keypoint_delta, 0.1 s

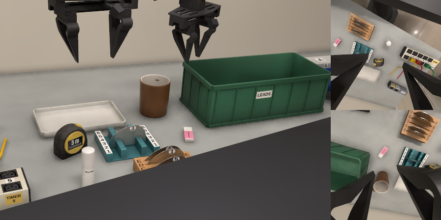R 84 350 1000, -2 100 3, -59 1 -81, 43. L -105 283 780, -1 100 -1, -84 -1 -55, 66. Camera 570, 3 44 90, 100 -7 0

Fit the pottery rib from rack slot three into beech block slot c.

R482511492485501497504499497 L486499491500499500500499501
